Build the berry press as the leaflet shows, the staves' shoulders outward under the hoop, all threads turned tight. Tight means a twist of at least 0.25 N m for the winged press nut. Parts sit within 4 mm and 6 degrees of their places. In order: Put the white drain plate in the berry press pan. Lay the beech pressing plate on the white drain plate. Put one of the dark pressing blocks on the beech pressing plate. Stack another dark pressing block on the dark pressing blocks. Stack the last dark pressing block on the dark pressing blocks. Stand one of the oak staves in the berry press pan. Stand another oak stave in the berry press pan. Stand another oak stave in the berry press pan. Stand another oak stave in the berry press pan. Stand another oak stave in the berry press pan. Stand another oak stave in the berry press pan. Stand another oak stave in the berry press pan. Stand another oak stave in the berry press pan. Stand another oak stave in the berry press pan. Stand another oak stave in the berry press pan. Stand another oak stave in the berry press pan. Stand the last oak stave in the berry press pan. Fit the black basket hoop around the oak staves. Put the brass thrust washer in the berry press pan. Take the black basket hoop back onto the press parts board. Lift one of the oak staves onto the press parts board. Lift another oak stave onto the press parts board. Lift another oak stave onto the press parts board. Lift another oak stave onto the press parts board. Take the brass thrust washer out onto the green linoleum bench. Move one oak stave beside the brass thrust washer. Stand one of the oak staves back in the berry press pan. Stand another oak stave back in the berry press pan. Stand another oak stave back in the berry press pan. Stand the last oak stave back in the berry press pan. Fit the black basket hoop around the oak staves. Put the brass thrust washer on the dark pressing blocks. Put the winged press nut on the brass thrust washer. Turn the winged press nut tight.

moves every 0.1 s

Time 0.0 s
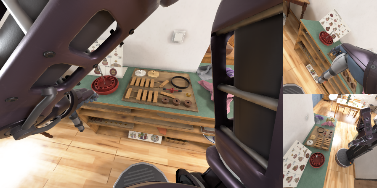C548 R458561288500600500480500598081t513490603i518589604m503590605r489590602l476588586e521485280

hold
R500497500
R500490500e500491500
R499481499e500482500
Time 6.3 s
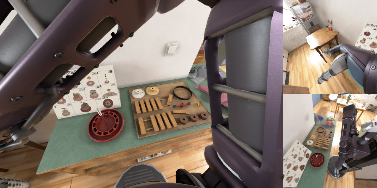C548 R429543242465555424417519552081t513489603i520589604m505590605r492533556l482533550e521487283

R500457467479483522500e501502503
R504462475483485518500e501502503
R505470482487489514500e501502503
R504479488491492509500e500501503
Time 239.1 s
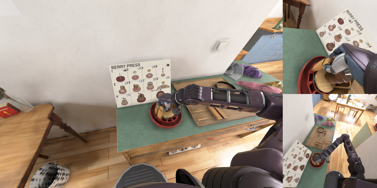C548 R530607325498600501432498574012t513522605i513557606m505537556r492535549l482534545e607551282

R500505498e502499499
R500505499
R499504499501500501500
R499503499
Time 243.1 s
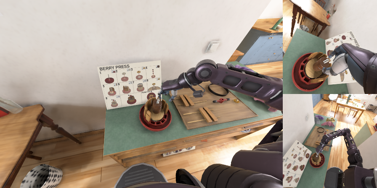C548 R530587325496600500405497531022t513515605i513564605m505536562r492534555l483533550e608546281

B502441502
B502440502
B502439502
B501439501
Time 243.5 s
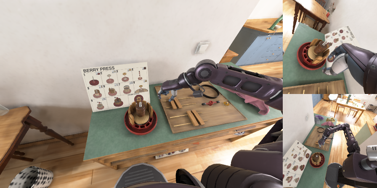C548 R530587325496600500405497531022t513515605i513564605m505536562r492534555l483533550e607546281

B501440501
B502443502
B502447502
B501452502
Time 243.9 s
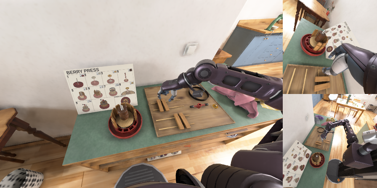C548 R530587325496600500405496531022t513515605i513564605m505536562r492534555l483533550e607546281

B501459501
B501465501
B501474500
B501482501
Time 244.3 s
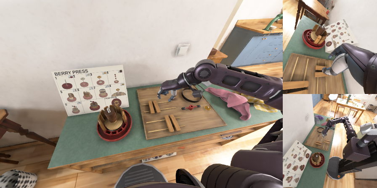C548 R529587325496600500405496531022t513515605i513564605m505536562r492534555l483533550e606546281

B500491500
hold
R498500499
hold
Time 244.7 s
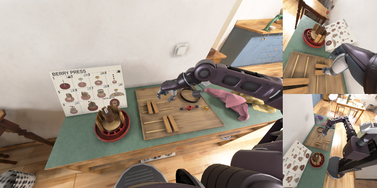C548 R529587325496600500405497531022t513515605i513564605m505536562r492534555l483533550e607546281

hold
hold
hold
hold
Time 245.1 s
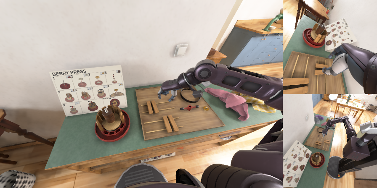C548 R530587325496600500405497531022t513515605i513564605m505536562r492534555l483533550e607546281

R496505504500498500500
R493512510500496500500
R489523518500492499500
R484532526500489499500
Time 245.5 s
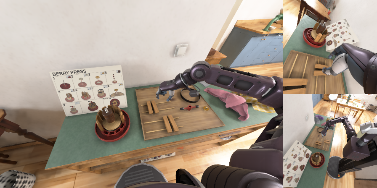C548 R528590328496600499404497527022t513515605i513564605m505536562r492534555l483533550e605547285

R480542534501486499500
R477548539501484499500
R476551542501483499500
R475551541501483499500e452524541
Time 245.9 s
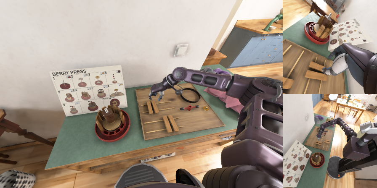C548 R520609343498600499400498505022t513515605i513564605m505536562r492534555l483533550e591553301

R477546537502484499500e452526534
R481539532502486499500e454525527
R486529523502490499500
R490520515501493499500
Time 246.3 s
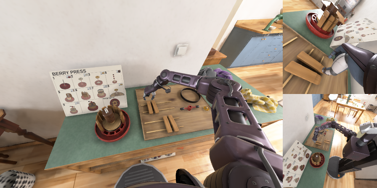C548 R512625355499600499401499486022t513515605i513564605m505536562r492534555l483533550e574562311

R495509507
hold
R499499500501500500500
hold
hold
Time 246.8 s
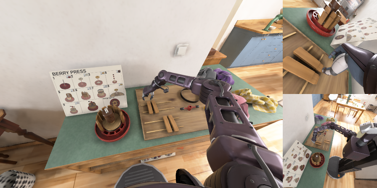C548 R511627358499600500401499483022t513515605i513564605m505536562r492534555l483533550e570564313

R500500493500500501500
R500501485500500503500
R501503474499500505500
R501503466499500507500
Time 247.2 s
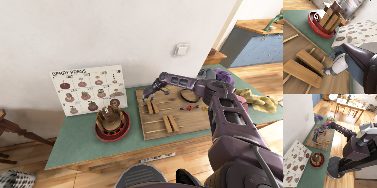C548 R511628354497600500401497483022t513515605i513564605m505536562r492534555l483533550e575565311

R501504460499500508500
R501504459499500509500e529504480
R501506460498500509500
R501507464498500508500
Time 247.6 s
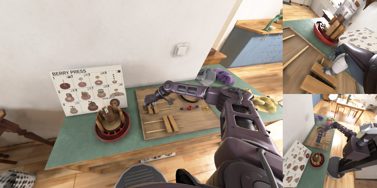C548 R512630338485599498403485483022t513515605i513564605m505536562r492534555l483533550e586567303

R501510473499500505500
R500512484500500503500
R499513494
R498511502
